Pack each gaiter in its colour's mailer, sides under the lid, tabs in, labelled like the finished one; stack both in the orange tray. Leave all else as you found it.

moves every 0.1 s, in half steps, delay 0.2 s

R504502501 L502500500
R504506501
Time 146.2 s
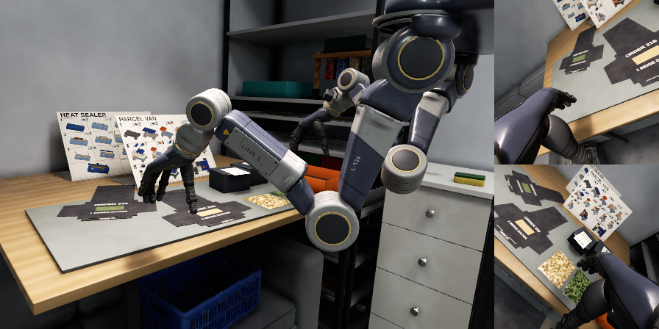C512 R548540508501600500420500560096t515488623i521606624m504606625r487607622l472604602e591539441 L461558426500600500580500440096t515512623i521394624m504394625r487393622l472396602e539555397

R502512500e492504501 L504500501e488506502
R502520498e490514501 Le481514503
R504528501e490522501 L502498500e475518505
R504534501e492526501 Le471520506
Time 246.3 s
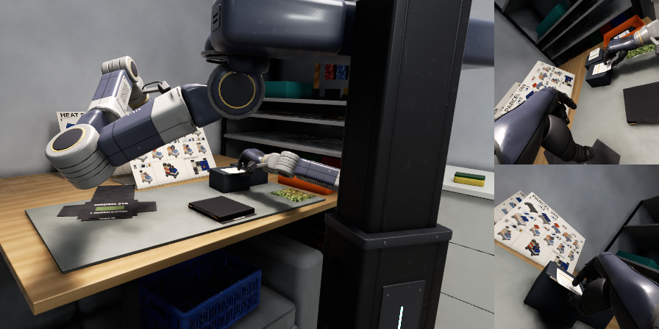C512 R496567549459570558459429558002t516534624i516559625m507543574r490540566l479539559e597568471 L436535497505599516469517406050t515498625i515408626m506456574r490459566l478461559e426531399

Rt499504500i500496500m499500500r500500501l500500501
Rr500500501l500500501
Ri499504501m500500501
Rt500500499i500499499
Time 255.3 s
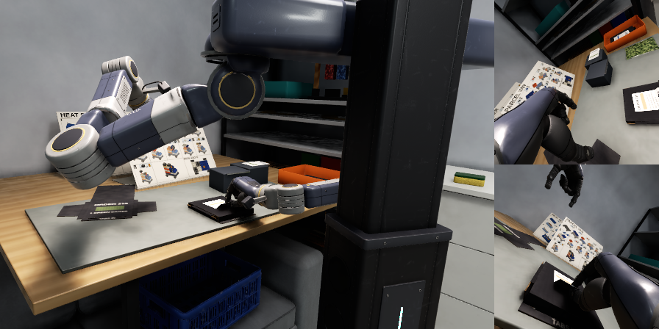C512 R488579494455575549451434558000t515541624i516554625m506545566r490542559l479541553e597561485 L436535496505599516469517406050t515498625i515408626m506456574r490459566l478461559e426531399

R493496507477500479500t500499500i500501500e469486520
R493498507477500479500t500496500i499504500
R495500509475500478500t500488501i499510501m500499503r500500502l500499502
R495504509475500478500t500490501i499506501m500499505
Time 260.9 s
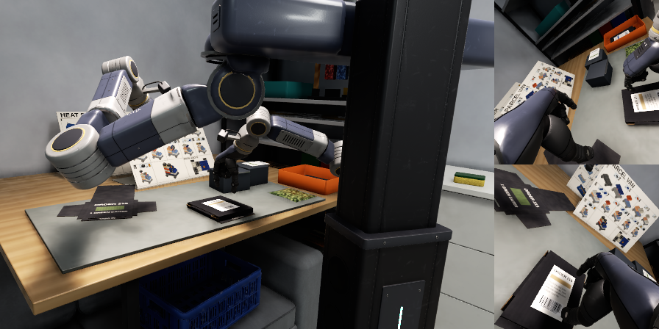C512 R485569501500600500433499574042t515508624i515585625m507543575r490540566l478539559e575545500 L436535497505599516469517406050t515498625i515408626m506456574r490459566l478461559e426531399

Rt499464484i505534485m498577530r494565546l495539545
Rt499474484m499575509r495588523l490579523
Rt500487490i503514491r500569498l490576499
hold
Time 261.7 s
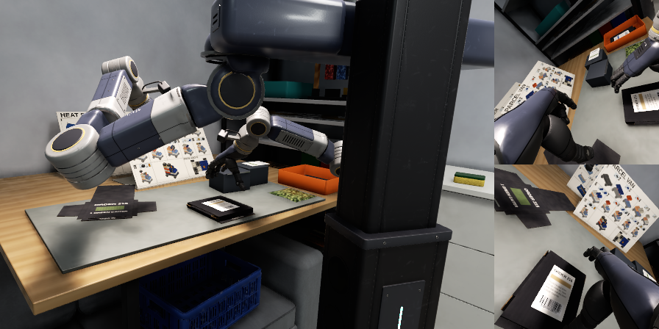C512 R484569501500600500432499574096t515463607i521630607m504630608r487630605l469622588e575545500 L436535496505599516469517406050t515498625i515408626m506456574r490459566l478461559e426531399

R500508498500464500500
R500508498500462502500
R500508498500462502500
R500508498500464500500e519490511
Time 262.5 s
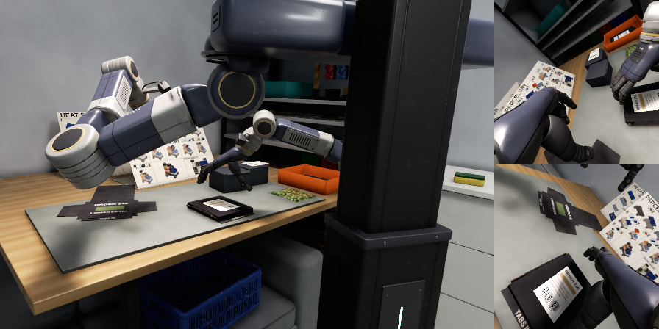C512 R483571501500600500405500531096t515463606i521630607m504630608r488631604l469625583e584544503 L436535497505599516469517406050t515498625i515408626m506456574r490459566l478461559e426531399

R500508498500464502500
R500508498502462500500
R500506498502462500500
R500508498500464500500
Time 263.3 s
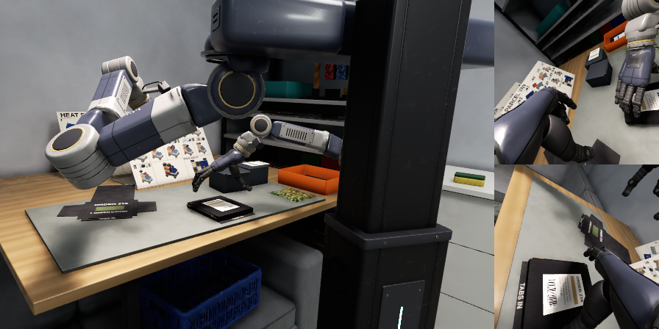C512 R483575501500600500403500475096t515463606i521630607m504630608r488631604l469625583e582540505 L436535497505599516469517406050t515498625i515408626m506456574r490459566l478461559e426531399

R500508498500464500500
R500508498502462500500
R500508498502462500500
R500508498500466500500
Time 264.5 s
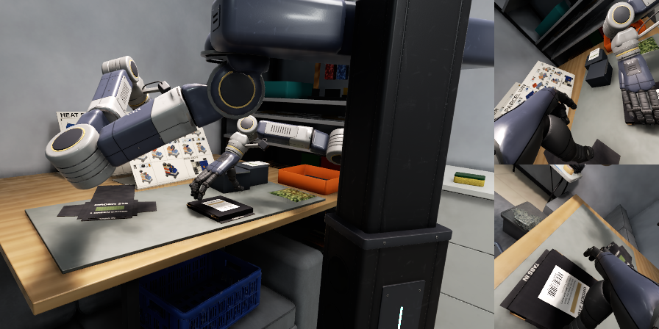C512 R482579500499600500426499433096t515463606i521630607m504630608r488631604l469625583e574537505 L436535496505599516469517406050t515498625i515408626m506456574r490459566l478461559e426531399

R504526499
R502518498
R502516498
R502514498
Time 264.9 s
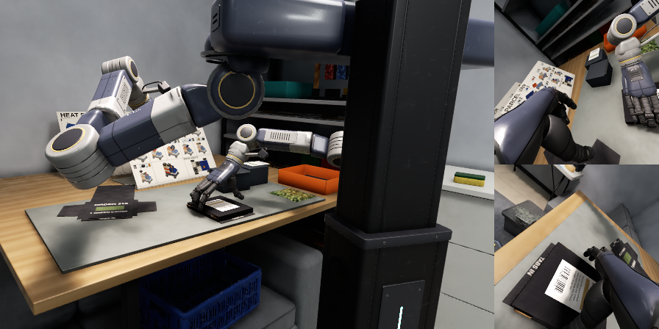C512 R482585500499600500426499432096t515463606i521630607m504630608r488631604l469625583e574539504 L436535497505599516469517406050t515498625i515408626m506456574r490459566l478461559e426531399

R502508500
R502504500
hold
Rt500504504i500495505m500496504r500496504l502496505
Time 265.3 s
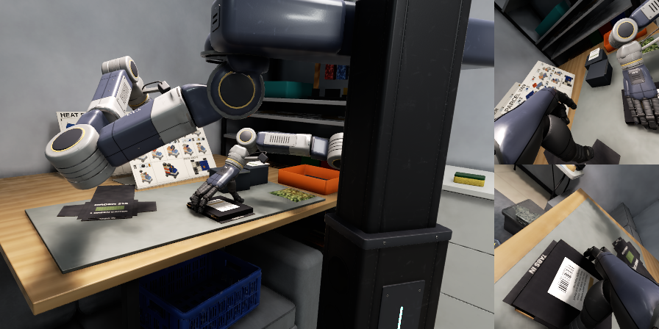C512 R482588501499600500426500432096t515463606i521630607m504630608r488631604l469625583e574540504 L436535497505599516469517406050t515498625i515408626m506456574r490459566l478461559e426531399

R502500498t500512509i500487510m500488510r500488510l503490511
Rt500512509i500486510m500488510l503490511
Rt500509507i500497501m500498500r500491507
Rt500506504i500496501m500502497r500499500l500499501
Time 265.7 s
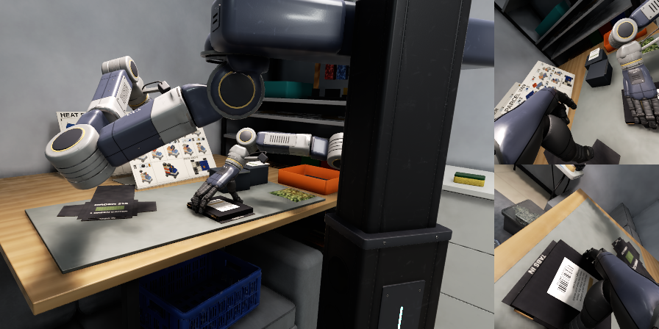C512 R482587500499600500426499432096t515468611i521623614m504623616r488623611l472617592e574540504 L436535496505599516469517406050t515498625i515408626m506456574r490459566l478461559e426531399

Rt500511505i499493502m500500497r500499500
Rt500516507i499489505m500495501r500497501
Rr500498501
R502502498t499516507i500485508m500492504r500498501l500497503
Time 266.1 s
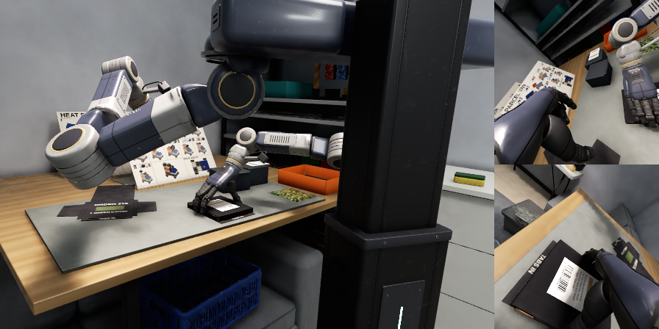C512 R482587500499600500426499432096t516474615i521622613m504623613r488622612l472616593e574540504 L436535497505599516469517406050t515498625i515408626m506456574r490459566l478461559e426531399

Rr500498501
hold
Rl500498501
R502504498
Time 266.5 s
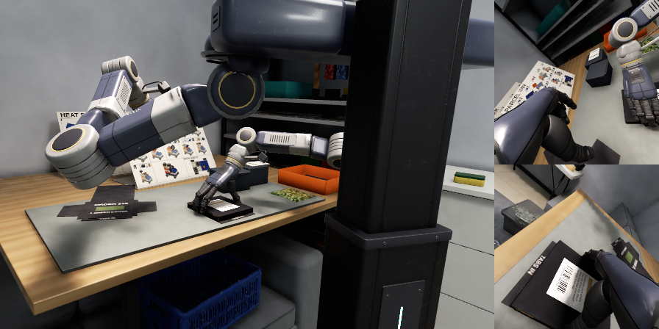C512 R482587500499600500426499433096t515474615i521621615m504620615r488621613l472613596e574540504 L436535496505599516469517406050t515498625i515408626m506456574r490459566l478461559e426531399

hold
R502502498
hold
R502502498500500502500
Rm500494503
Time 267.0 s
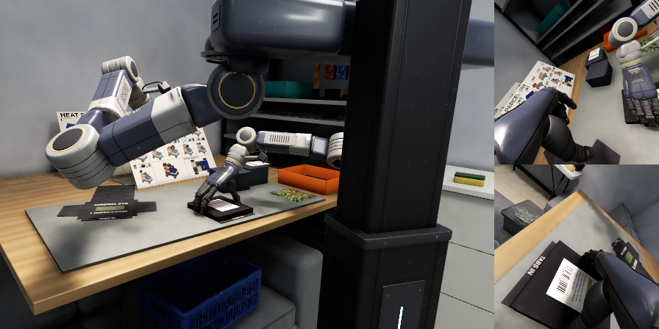C512 R482587500499600500426499433096t515474615i521621615m504620616r488621613l472612597e574540504 L436535497505599516469517406050t515498625i515408626m506456574r490459566l478461559e426531399

R502500498
hold
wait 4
Rt500514506m500493502
hold
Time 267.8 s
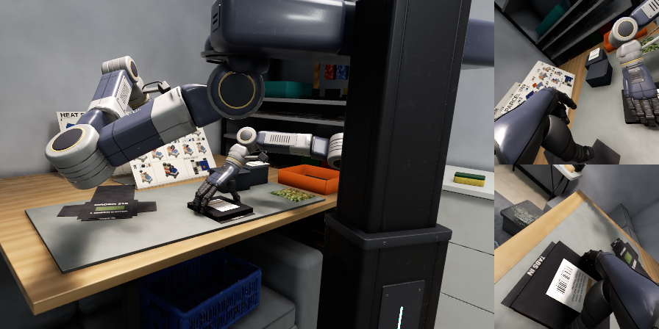C512 R482587500498600499426498433096t515474615i521620615m504620617r488621613l472612597e574540504 L436535497505599516469517406050t515498625i515408626m506456574r490459566l478461559e426531399

hold
R502502498
hold
R502500498
Rt500513505i499488505
R502498498
hold
R502496500
R502494500
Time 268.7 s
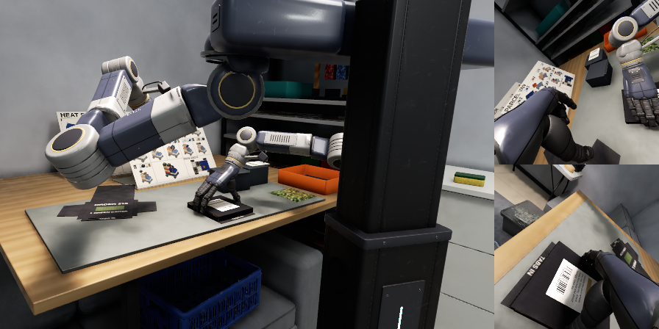C512 R482586500498600499426498433096t516475615i521620615m504619617r488621613l472612597e574540504 L436535497505599516469517406050t515498625i515408626m506456574r490459566l478461559e426531399

R502494498
R502492498
R502488498
R502482498t499511505i500488505
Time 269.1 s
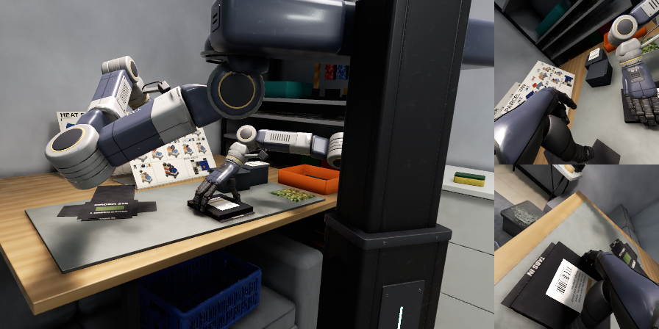C512 R482585500498600500426499433096t516475615i521620615m504619617r488621613l472612597e574539504 L436535497505599516469517406050t515498625i515408626m506456574r490459566l478461559e426531399

R502476498
R502472498
R502472498
R502478498
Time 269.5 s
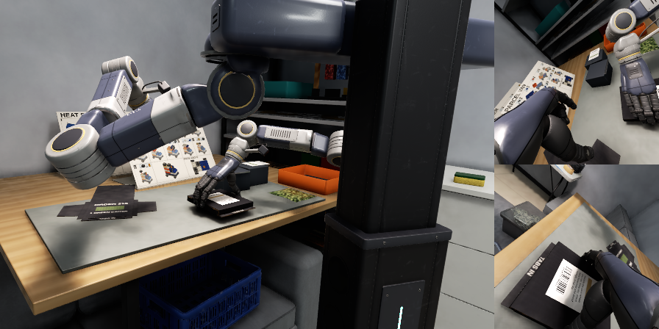C512 R482580500498600500426499433096t515474616i521620615m504619617r488621613l472612597e574538505 L436535497505599516469517406050t515498625i515408626m506456574r490459566l478461559e426531399

R502490498
hold
Rm500493503
hold
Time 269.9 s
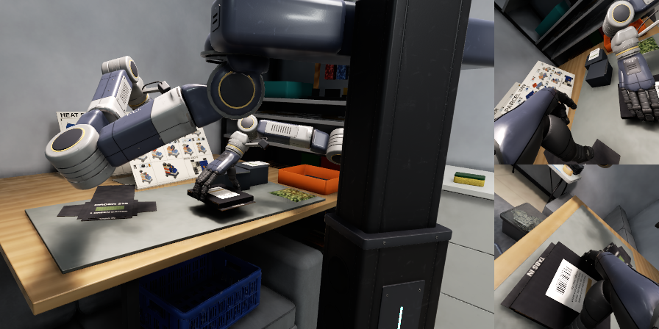C512 R481576500498600500426498433096t515474616i521620616m504619617r488621613l472612596e574537506 L436535497505599516469517406050t515498625i515408626m506456574r490459566l478461559e426531399

B501497501
B504489505
B508478510
R510500503t500510504 B512466515
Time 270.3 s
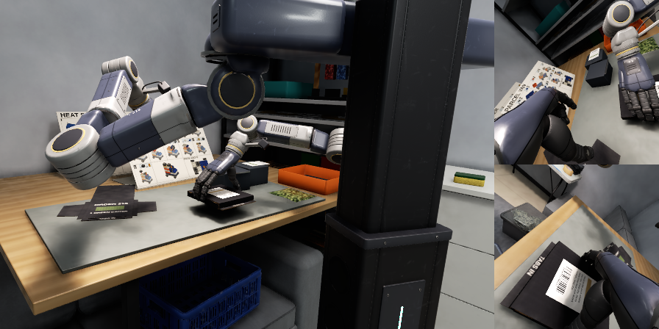C512 R482577500499600500427499432096t515474616i521620616m504619618r488620613l472612596e575537507 L436535496505598517470517406050t515498625i515408626m506456574r490459566l478461559e428531400

B516456519
B519449523
B521444525
B521442526
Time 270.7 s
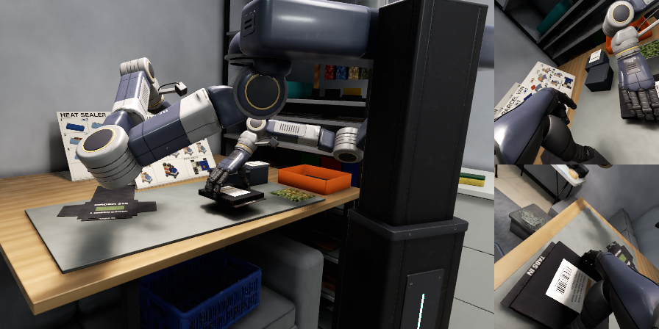C512 R493576509498600499431498428096t516475615i521620616m504619618r488620613l472612596e585537520 L448535503504599517475517405050t515498625i515408626m506456574r490459566l478461559e444531405

B521442526
B521445525
B519450523
B516457520
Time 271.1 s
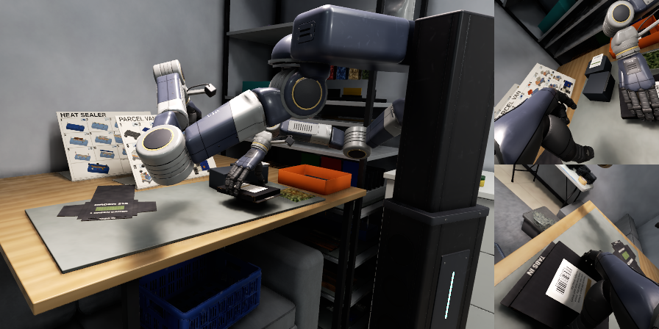C512 R507576521498600499436498423096t516475615i521620616m504619618r488620613l472612596e597537540 L462535511503599517483517403050t515498625i515408626m506456574r490459566l478461559e466531413

B513465515
B509475511
Rt498509504m500492502 B504487506
hold
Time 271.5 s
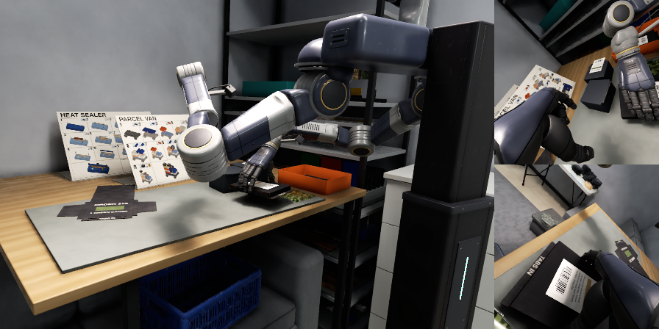C512 R515576530498600499440498420096t516475615i521620616m504619618r488620613l472612596e604537553 L471535518502599517488517402050t515498625i515408626m506456574r490459566l478461559e479531420

hold
hold
hold
R506502503500500500500
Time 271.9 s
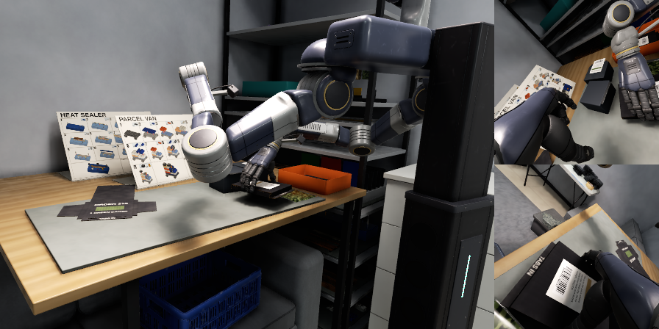C512 R514576529499600499441499420096t515475616i521620616m504618618r488620613l472612596e604537553 L470535516502598517488517402050t515498625i515408626m506456574r490459566l478461559e480531419

R506500503
hold
hold
hold
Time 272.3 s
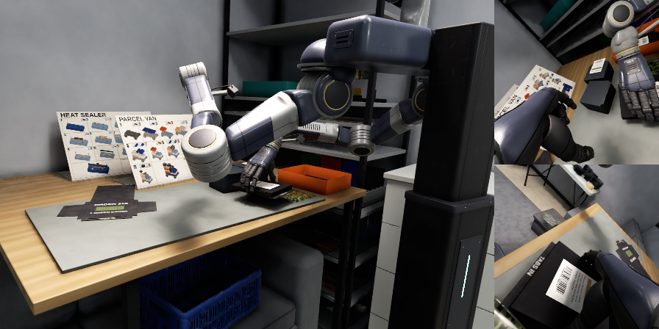C512 R515576530499600499441499420096t515475616i521620616m504618618r488620613l472612596e604536553 L471535518502599517488517402050t515498625i515408626m506456574r490459566l478461559e480531420

hold
R527474526500502500500
R551450554500504500500
R561448569
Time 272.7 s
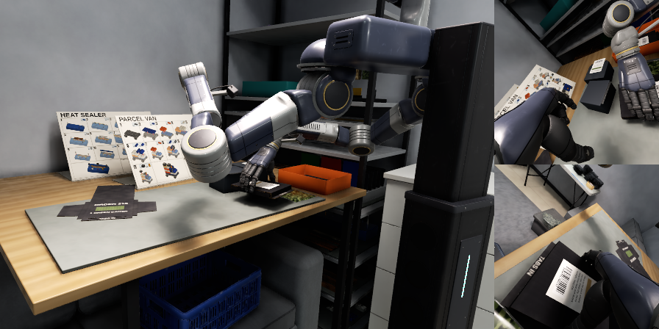C512 R517574532499600499440499420096t515475616i521620616m504618618r488620613l472612596e606536554 L470535517502598517488517402050t515498625i515408626m506456574r490459566l478461559e480531420

R563460571500502500500
R565476572498504500500e551486523
R566492574498506498500
R568498576500506498500
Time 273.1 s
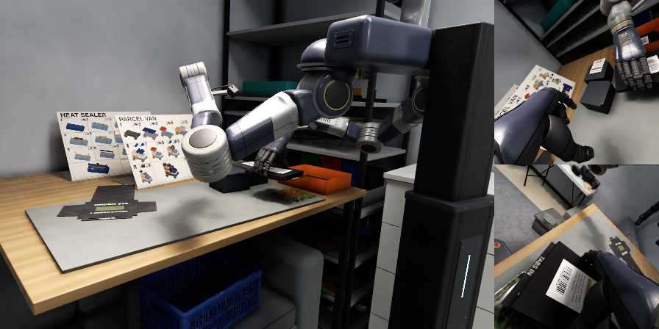C512 R530565548498600499438498422096t515475616i521620616m504618618r488620613l472612596e617534560 L471535517502599517488517402050t515498625i515408626m506456574r490459566l478461559e480531420

R570500578500506498500
R570502578500506500500t500509504r500498501
R568502576500506500500e541486512
R568502576500506498500
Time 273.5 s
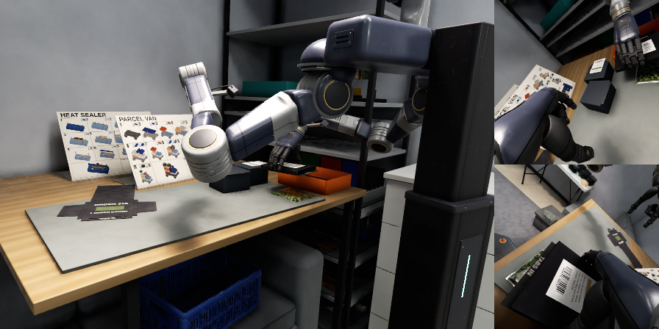C512 R545565565499600499434498425096t515474616i521620616m504618618r488620613l472612596e628535562 L470535517502599517488517402050t515498625i515408626m506456574r490459566l478461559e480531420

R568500578500506498500
R568502576498506500500
R568502576500506500500
R568502578500504498500e518468513
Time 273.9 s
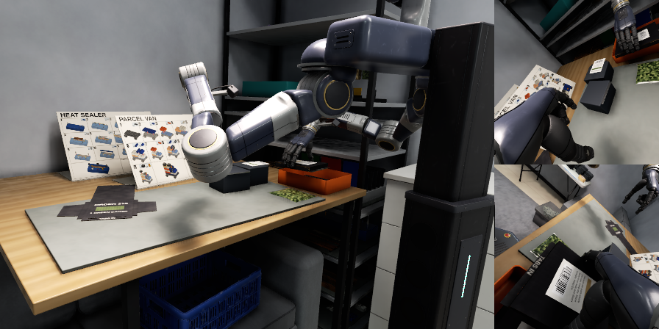C512 R559565583499600498431498428096t516474616i521619616m504618618r488620613l472612596e636532563 L470535517502599517488517402050t515498625i515408626m506456574r490459566l478461559e480531420

R565502572500504498500
R541500542
hold
R500500498
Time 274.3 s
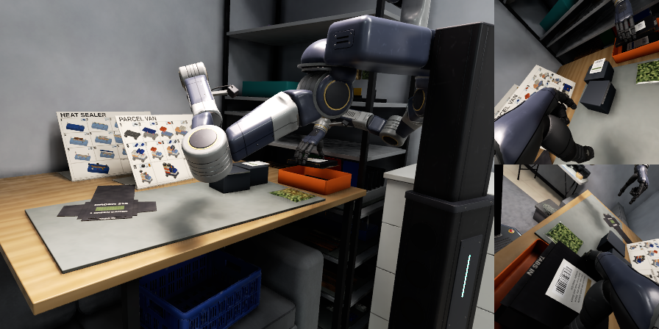C512 R572565597500600497429498430096t516474616i521619616m504618618r488620613l472612596e640527565 L471535517502599517488517402050t515498625i515408626m506456574r490459566l478461559e480531420

hold
R500502498
hold
R504518501
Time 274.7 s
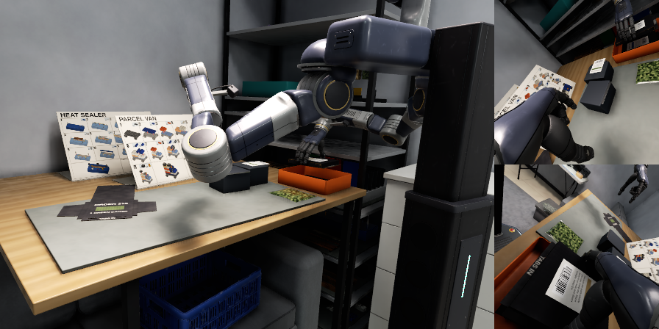C512 R571565597500600498429498430096t516474616i521619616m504618618r488620613l472612596e639527565 L470535517502599517488517402050t515498625i515408626m506456574r490459566l478461559e480531420

R508548503
R508562503
R506552501
R502540500
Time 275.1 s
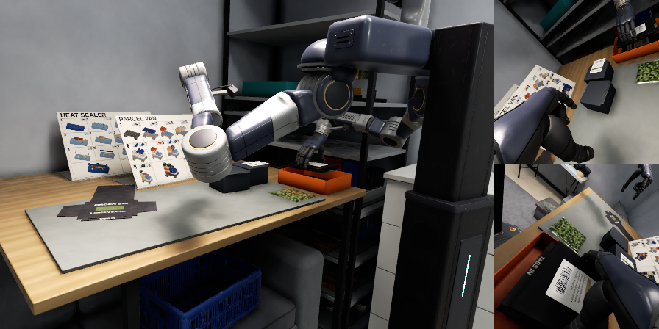C512 R572574598500600498429498430096t516474616i521619616m504618618r488620613l472612596e639530564 L471535517502599517488517402050t515498625i515408626m506456574r490459566l478461559e480531420

R502536498
R502530498
R502522498
R502514498
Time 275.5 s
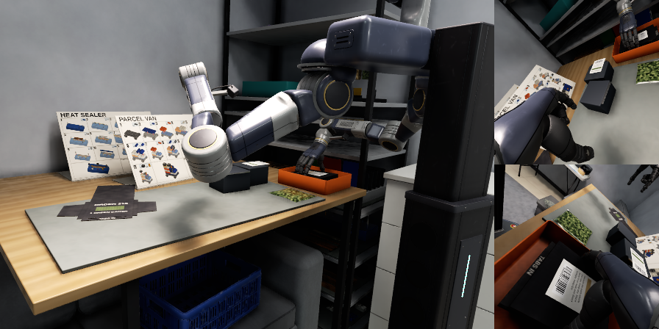C512 R573581598500600498429498430096t516474616i521619616m504618618r488620613l472612596e638533563 L471535517502599517488517402050t515498625i515408626m506456574r490459566l478461559e480531420

R502512498
R500510498
hold
Rt498509504r501499501
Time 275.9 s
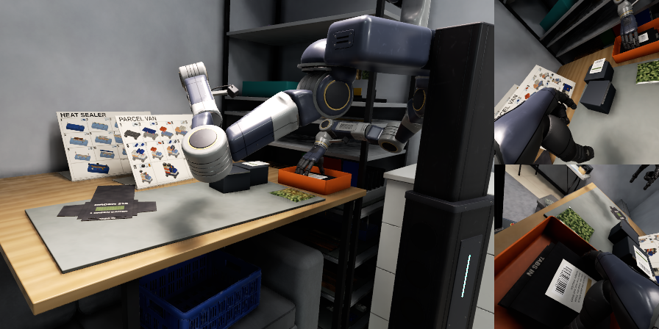C512 R572583598500600498429498430096t516474616i521619616m504618618r488620613l472612596e637534562 L471535517502599517488517402050t515498625i515408626m506456574r490459566l478461559e480531420

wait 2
Rt498505502i500494503m500496501r500499500
Rt500501500i499500500m499500500r499500500
Rt500498499i500501499m500501499r499502498l500502499
Rt499497498i500502498m500502498r500503498l500503498
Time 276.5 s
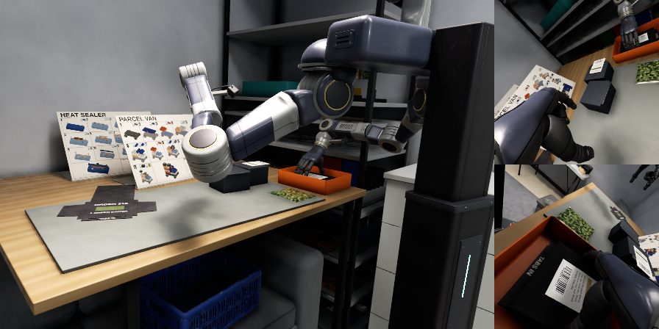C512 R572583598500600498429498430096t516474615i521621615m504619617r488620613l472612596e637534562 L471535517502599517488517402050t515498625i515408626m506456574r490459566l478461559e480531420

Rt500496497i500503497m500503497r500504497l500504497
Rt499494494i500506495m500506495r500506495l499507493
Rt499495494m500506494l499507493
Rt499497495i500502498m500504497
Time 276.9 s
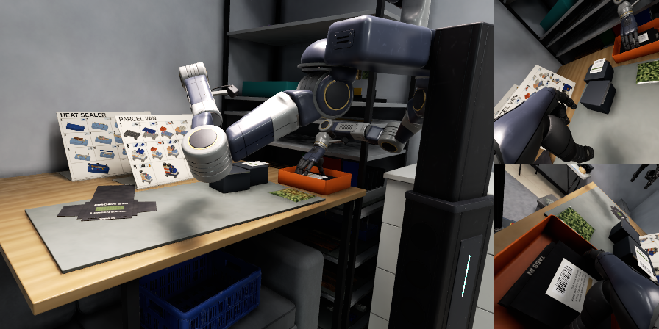C512 R572584598500600498429499430096t516468611i521625611m504624614r488625610l471617593e637534562 L470535517502599517488517402050t515498625i515408626m506456574r490459566l478461559e480531420

Rl499504496
Rm500500501l499503497
R504496499t499501500
R504488499e503488506
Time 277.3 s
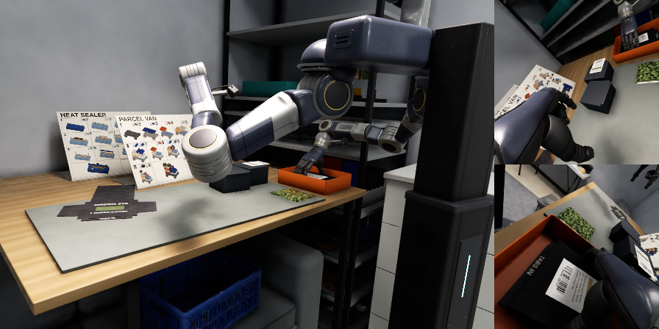C512 R572584598500600498429499430096t515465606i521627609m504628611r488628607l470622587e637534562 L470535517502599517488517402050t515498625i515408626m506456574r490459566l478461559e480531420

R502484498t500501502e503486506
R502482498e501488506
R502472498e501486508
R502456498t501500501e503480510
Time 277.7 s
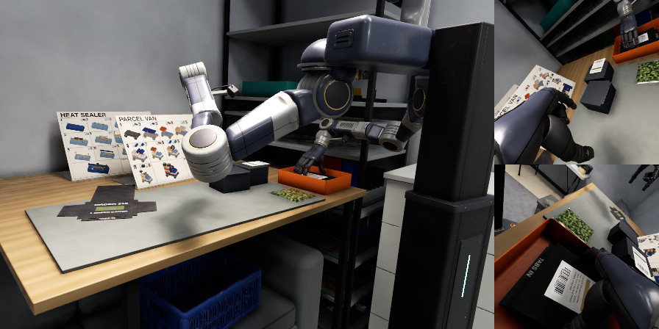C512 R573581598500600498429499430096t514466608i521627609m504628611r488628607l470622587e638532563 L471535517502599517488517402050t515498625i515408626m506456574r490459566l478461559e480531420

R502444500
R502442498
R502442498
R502442498
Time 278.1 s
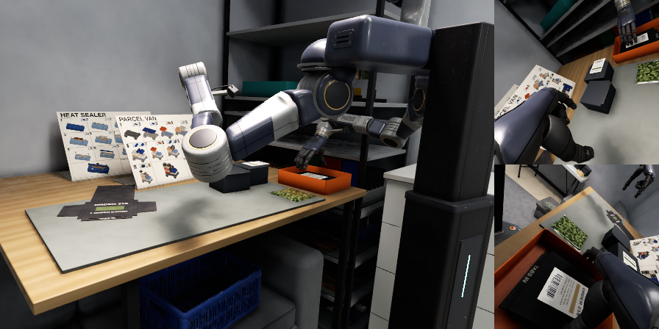C512 R573569598500600498429499430096t515466609i521627609m504628611r488628607l470622587e639529565 L471535517502599517488517402050t515498625i515408626m506456574r490459566l478461559e480531420

R500456498
R500480498
hold
hold
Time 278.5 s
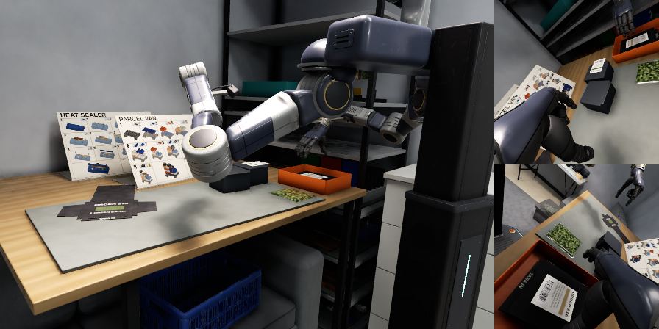C512 R572560598500600498429499430096t515466609i521627609m504628611r488628607l470622587e639525566 L471535517502599517488517402050t515498625i515408626m506456574r490459566l478461559e480531420

hold
R479514461500502500500t500505504i500496504m500494504r500496504l502495505e505514495
R456524425502504500500e508534485
R448528412502504500500i500495504m500495504r500495504l501495505e502540482
R449526414t500502502i500494505m500496504r500494504l500498502
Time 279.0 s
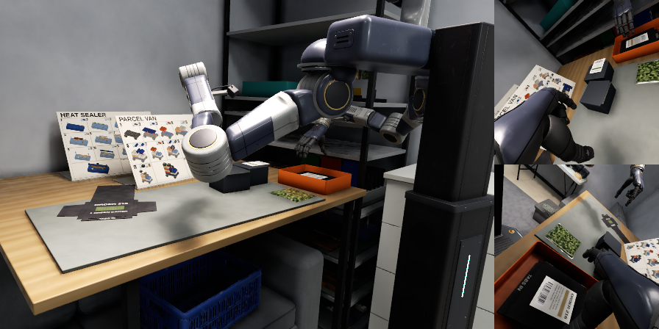C512 R569562592500600498428499430096t515469611i521625611m504625613r488626609l471619590e641529564 L471535518502599517488517402050t515498625i515408626m506456574r490459566l478461559e480531420

R449526414500504500500i500495504m500496503r500495504
R447528414t500502501
R447528414502504500500t500502501
R449526414t500502501i500499500e482520487
